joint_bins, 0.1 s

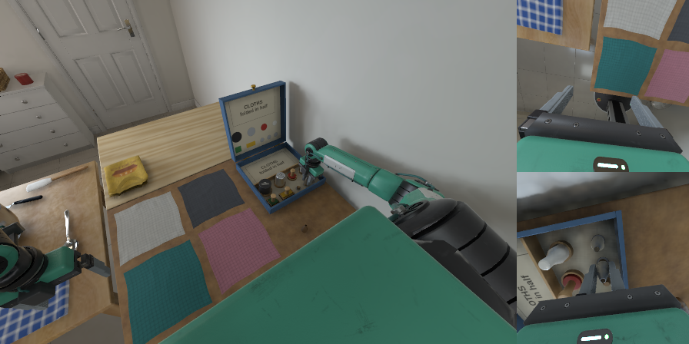R joints 15 53 -23 78 -124 79 -86, 516 -559 823, 0 1 -100, -100 0 0, 23. L joints 35 49 -37 132 68 -114 62, 418 254 1076, 0 0 -100, 1 -100 0, 110. Torso joints 788. Base. Head -31 49. Camera 121 -42 1577, 56 -34 -75, -52 -85 0

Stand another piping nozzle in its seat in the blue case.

128 127 128 127 128 127 127 47 128 128 128 128 128 128 128 255 128 128 128 128 128 128
